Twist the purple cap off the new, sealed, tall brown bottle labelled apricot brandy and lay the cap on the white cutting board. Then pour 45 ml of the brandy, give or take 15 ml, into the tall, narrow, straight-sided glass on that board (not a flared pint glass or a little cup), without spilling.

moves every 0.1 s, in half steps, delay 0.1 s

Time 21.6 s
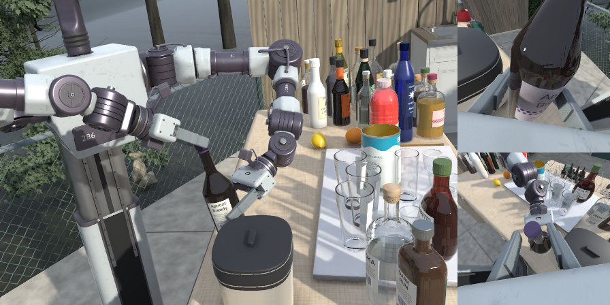C523 R476589477573553543558485420048e370532417 L478633471428539442443515581074e532567566

hold
hold
hold
hold
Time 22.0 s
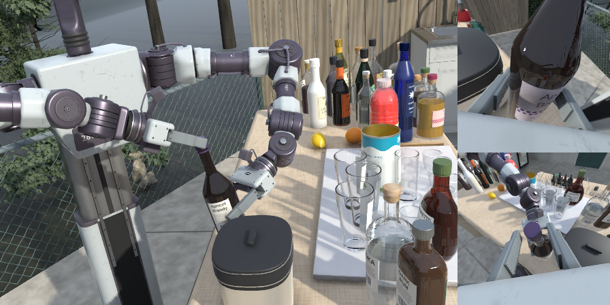C523 R476588477577549541553486416048e370533416 L478633471428538442443515581074e532567566

R494500500500500500460
R494500500500500500460
R496500502500500500460
R496500502500500500460
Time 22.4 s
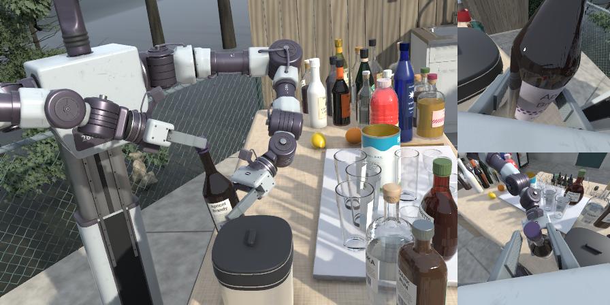C523 R476588477577549541553486416039e370533416 L478633471428539442443515581074e532567566

R496500502500500500465
hold
hold
hold
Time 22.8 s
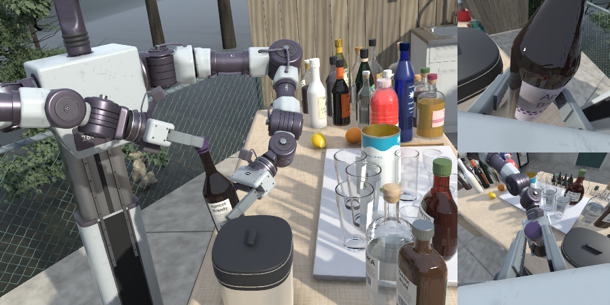C523 R476588477577549541553486416029e370533416 L478633471428539442443515581074e532567566

hold
hold
R494490502
R492478502
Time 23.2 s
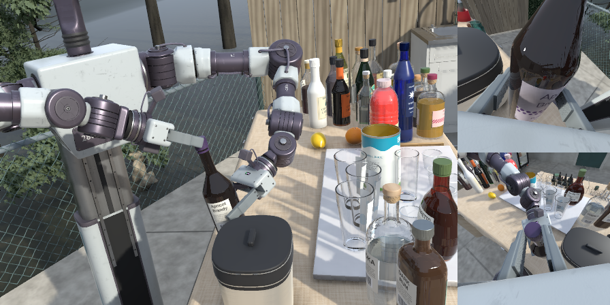C523 R476588477577549541553486416029e370533417 L478633471428539442443515581074e532567566

R488466502e488472508
R486462504e486468510
R488460504e486470510 L500500506498496500500
R490466504e488476508 L504506510498490502500
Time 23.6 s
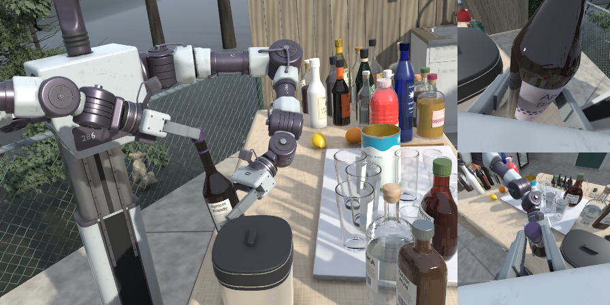C523 R475581477577549540553486416029e367526418 L478633471428538442443515581074e532567567

R494478502 L510512518498482506500
R502494502500502500500 L516516526496476508500
R516512500500506500500 L520518538494470508500
R532526500502512502500 L524520546494464508500
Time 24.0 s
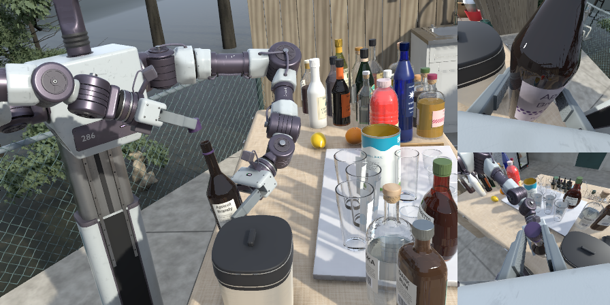C523 R475578478577549540552486416029e367525419 L481636474436534432432514572074e530572577

R552544496504520504500 L528516554494460508500
R568558494504526506500 L528512560494460508500
R574568495504528506500 L528506564494462508500
R576574495504528506500e602532523 L530502568494462506500
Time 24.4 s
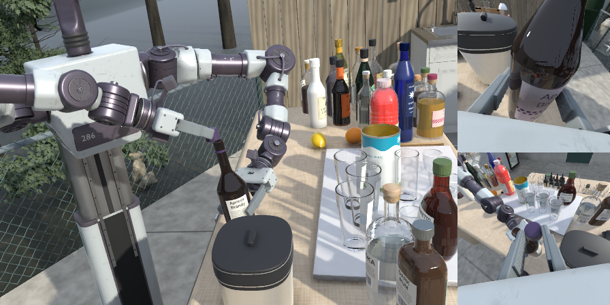C523 R487587477580551530540490409029e384529421 L487640486456528415414513549074e526574593

R576578493502528506500e600538527 L529496572494462504500
R574580493502526504500e596546531 L529490576494462504500
R568582494504526504500 L531486578494462504500
R566588492504526506500 L533482582496460504500
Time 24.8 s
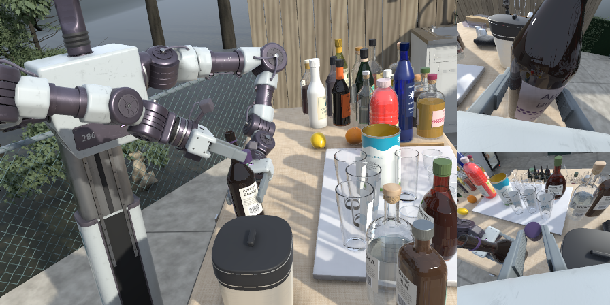C523 R504604475582554516523494403028e403538427 L495640501480524405403511523074e520571605

R564588492502526506500 L533478582496460504500
R562590492502524504500 L535474584494460504500
R560590494502524504500 L535472582494462506500
R558590494504522504500 L537468582496462506500
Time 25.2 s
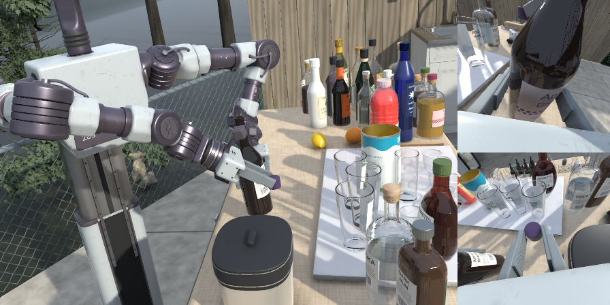C523 R518622474582557503506497400028e418552435 L503636519508522403401508494074e516567613

R558592494502522504500e560574560 L539464580498462508500
R554592494502522504500e556572564 L539462578500462508500
R550588494502520504500e548576564 L536462568500466508500e492470514
R544582494502516504500e532588558 L532466556500470506500
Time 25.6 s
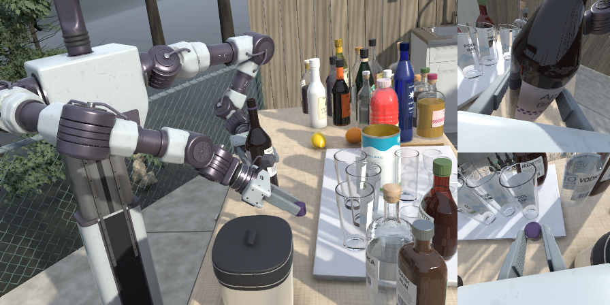C523 R531641473579560492491499400028e429568447 L512629535533523408406503467074e513561618

R538576494502510502500e520588552 L522474538502478504500
R530570494500506500500e512584548 L514480522500486502500
R522558494500504500500e508566544 L502490510
R516550496e504554540 L498496504
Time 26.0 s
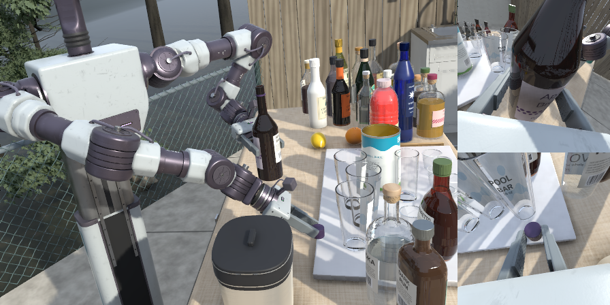C523 R539656472578562488484500401028e432584457 L517625542544526414411500454074e512558619

R510538498e504542534
R504528498e500532524 L496496500
R500516498
R496508500
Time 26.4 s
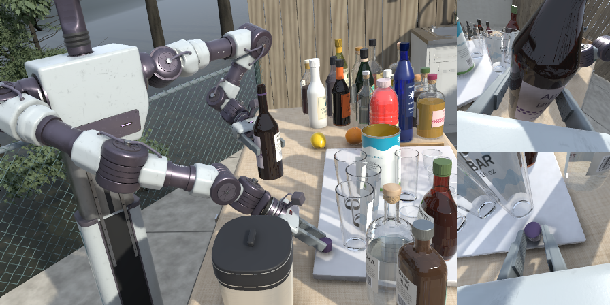C523 R542663471577562487484500401029e432590461 L517625543544526414411500454074e512558619

hold
hold
hold
hold
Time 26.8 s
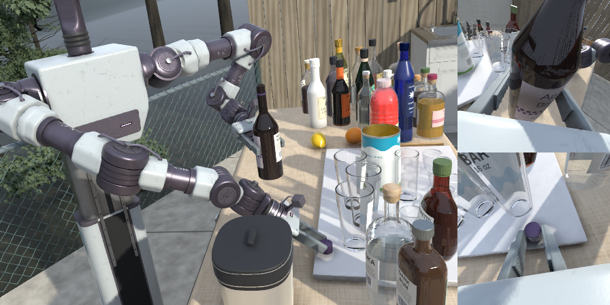C523 R542664471578562487484500401029e432591461 L517625543544526414411500454074e512558619

hold
hold
R496502500500500500521
hold
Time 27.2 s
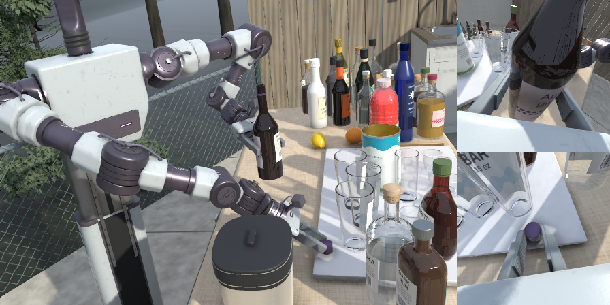C523 R542664471578562487484500401029e432591461 L517625543544526414411500454074e512558619

hold
L496498498
hold
hold
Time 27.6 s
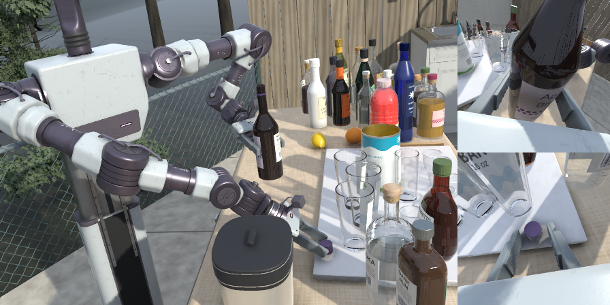C523 R542664471578562487484500401050e432591462 L517625542544526414411500454074e512558619

hold
hold
L496496502
hold
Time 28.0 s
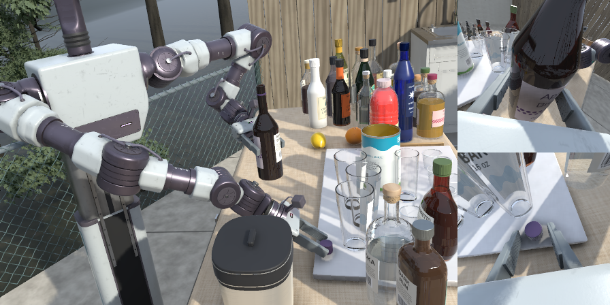C523 R542664471578562487484500401050e432591462 L517625542544526414411500454074e512558619

hold
hold
hold
R496498500
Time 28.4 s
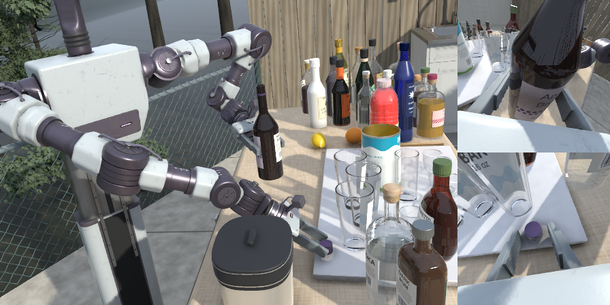C523 R542664471578562487484500401050e432591462 L517625542544526414411500454074e512558619

hold
R496498500
hold
hold
R494494500 L500496500502500504500
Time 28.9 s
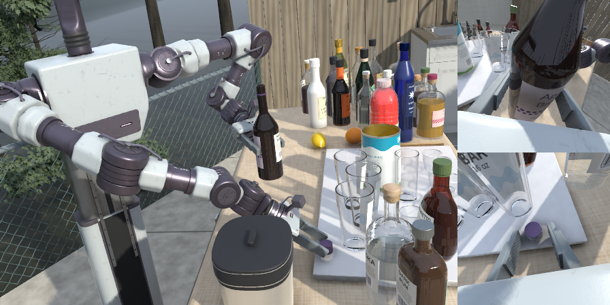C523 R542664471578562487484500401050e432591462 L517625542544526414411500454074e512558619

R490486502 L508498498504500508500
R484476502 L520496496508500514500
R480468502 L528496496512500520500
R476462502 L536496498516500526500
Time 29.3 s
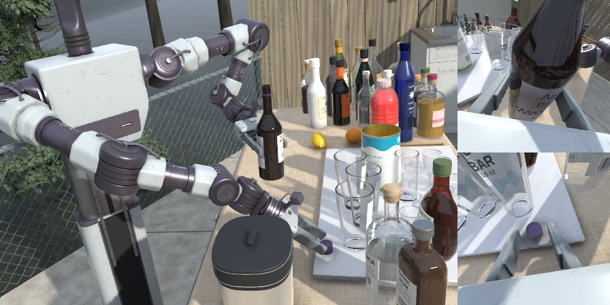C523 R540661471578562487484500401050e430588457 L520625541541533415411494454074e509546621

R468454504 L540496498518498532500
R456452506 L542494500520498532500
R446452508 L542492500520496532500
R442458510 L540492500520496532500
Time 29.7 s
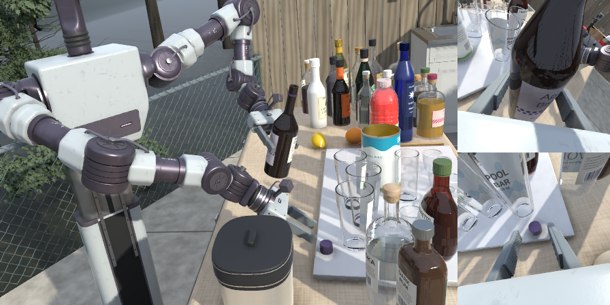C523 R533651472578562487484500401050e426581447 L529625540531553421414480452074e503529620

R442464510 L538492500520496532500
R454474508 L538492500520494532500
R468484506 L538490500518494532500
R482492504 L538490500518494532500
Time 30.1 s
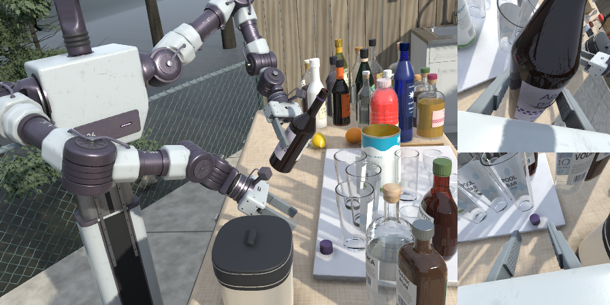C523 R523644474578562487484500401050e422578441 L537625540518571432423467446074e504520614

L538492500518494532500
L538492498518494532500
L538492496518494532500
L536494498516494530500
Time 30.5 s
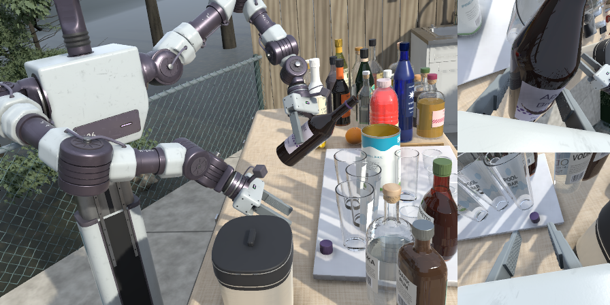C523 R522644474578562487484500401050e421578441 L546625540501582443435457438074e509519607

R496500500 L534494498516494528500
L534494498516494528500
L532494498514496526500
L528494498512496522500
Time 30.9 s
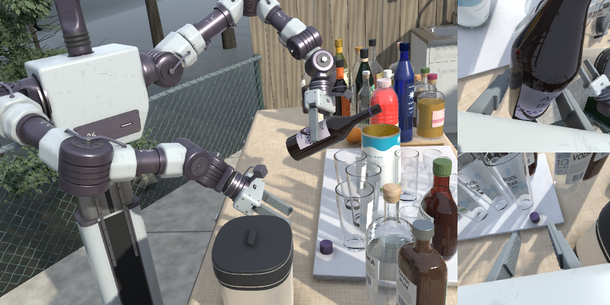C523 R522644474578562487484500401050e421578441 L554625539485587453447452430074e517523598

L522494500510498518500
L514494500508498514500
L508494500504498510500
L502494500502500504490
